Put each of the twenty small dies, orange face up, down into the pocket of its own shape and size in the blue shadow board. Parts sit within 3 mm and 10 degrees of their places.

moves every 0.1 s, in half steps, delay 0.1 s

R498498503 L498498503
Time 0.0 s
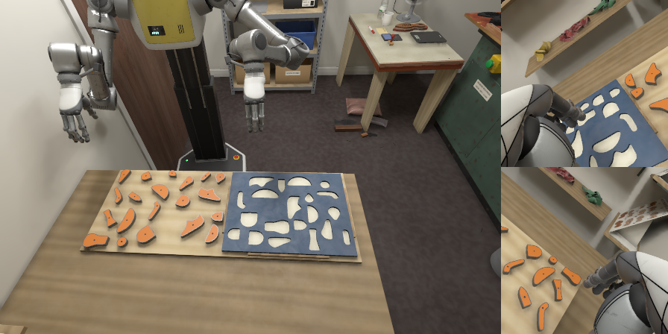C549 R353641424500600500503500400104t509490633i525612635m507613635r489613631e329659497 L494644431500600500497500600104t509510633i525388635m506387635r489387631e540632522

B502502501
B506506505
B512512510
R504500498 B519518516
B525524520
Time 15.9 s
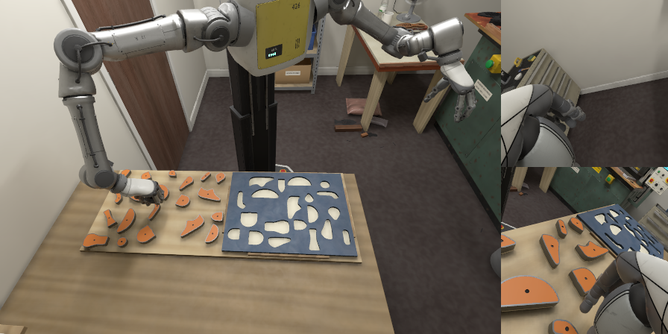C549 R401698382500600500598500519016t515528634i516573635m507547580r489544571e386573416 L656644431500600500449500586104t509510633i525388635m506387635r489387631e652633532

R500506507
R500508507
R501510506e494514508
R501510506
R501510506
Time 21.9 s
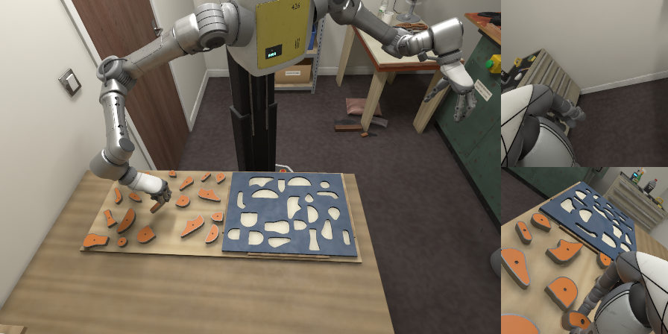C549 R411695383499600500598501480006t516534634i517566635m507548568r489547560e375616466 L656644431500600500449500586104t509510633i525388635m506387635r489387631e652633532

R539498502498538499500
R538500503500540500500
R538500503498538499500
R538498503497538500500
R539498504497538500500
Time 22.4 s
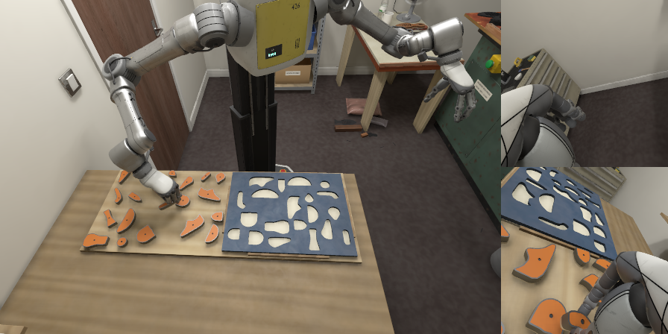C549 R421695383499600501587501450006t516534634i517566635m507548568r489547560e376618472 L656644431500600500449500586104t509510633i525388635m506387635r489387631e652633532

R540498503498538499500
R540500503498538499500
R539498502497540500500
R539498502499540502500
R539498502499540502500e552574527
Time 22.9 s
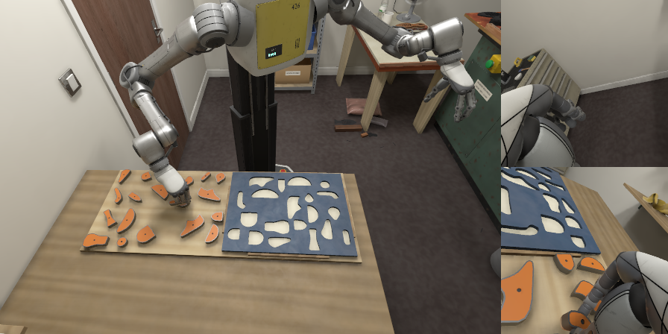C549 R431695383500600500563500423006t516534634i517566635m507548568r489547560e383630481 L656644431500600500449500586104t509510633i525388635m506387635r489387631e652633532

R539500502499538502500e558572523
R538500503500538500500e566574519
R538500503500538500500
R539500502499538502500
R539500502499538502500
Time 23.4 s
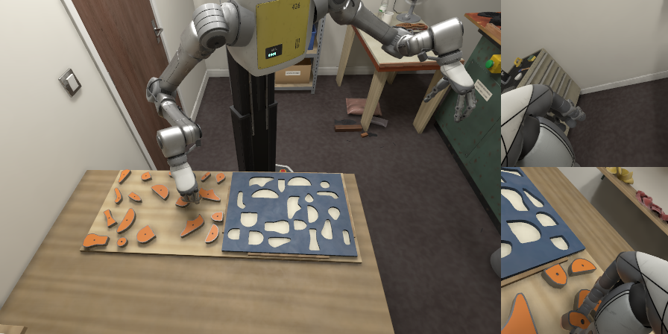C549 R442695383500600500528500404006t516534634i517566635m507548568r489547560e403654488 L656644431500600500449500586104t509510633i525388635m506387635r489387631e652633532

R539500502500538500500
R538500503500538500500
R538500503502538501500
R539500502500538503500
R539502502500538503500
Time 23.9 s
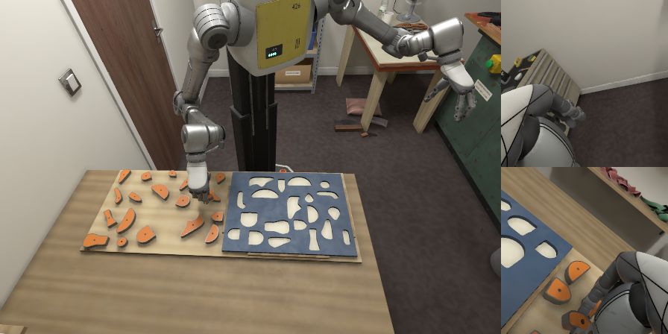C549 R452695383500600500496500400006t516534634i517566635m507548568r489547560e421666488 L656644431500600500449500586104t509510633i525388635m506387635r489387631e652633532

R539502502502538501500e563530479
R539502502502538501500e531518468
R536500502502538501500e515512459
R534500501502538501500e518512456
R537500500502538501500e531516456
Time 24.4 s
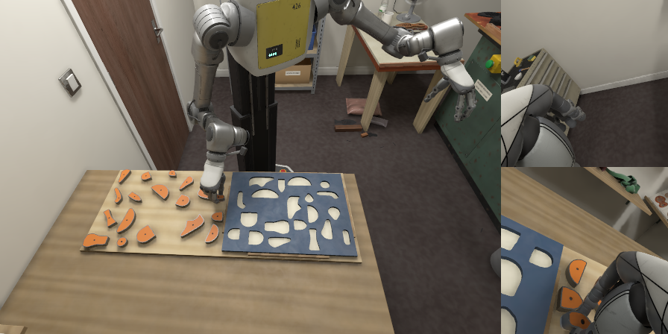C549 R462695383500600500461500408006t516534634i517566635m507548568r489547560e436673482 L656644431500600500449500586104t509510633i525388635m506387635r489387631e652633532

R537502500500538500500e533516452
R537500500500538500500e525512446
R537500500503538500500e537512448
R537500500503538500500e561514458
R534502501502536501500
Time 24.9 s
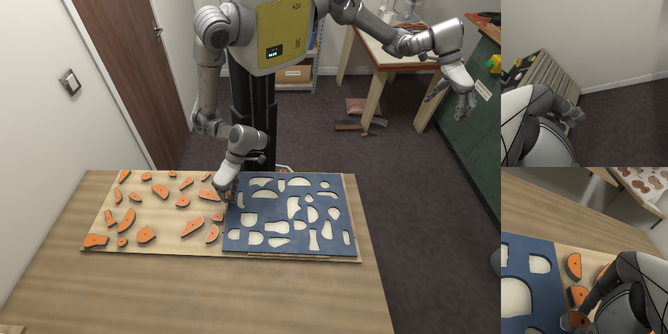C549 R472695383500600499431499428006t516534634i517566635m507548568r489547560e444677471 L656644431500600500449500586104t509510633i525388635m506387635r489387631e652633532

R532504501502532501500e580512483
R527508500503528500500e572508491
R522514501501522498500e552504494
R512518501500514500500e531502498
R506520502500508500500e517502500
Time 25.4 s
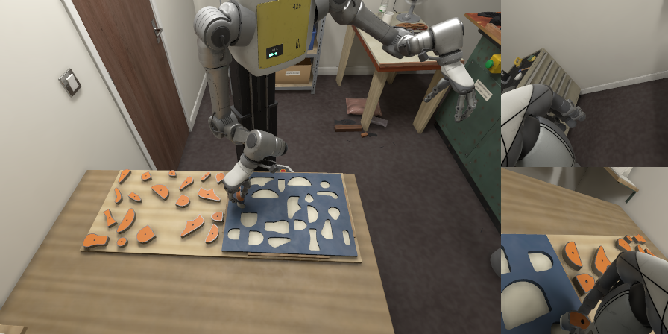C549 R480697383500600500414500448006t516534634i517566635m507548568r489547560e461679467 L657644431500600500449500586104t509510633i525388635m506387635r489387631e652633532

R502514501500504500500
hold
R497500500
hold
hold
hold
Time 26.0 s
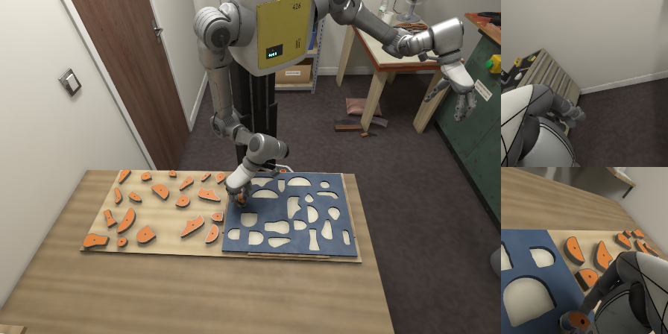C549 R481700383499600500413500451006t516534634i517566635m507548568r489547560e463679468 L657644431500600500449500586104t509510633i525388635m506387635r489387631e652633532

hold
R496500499
R494500498
hold
hold
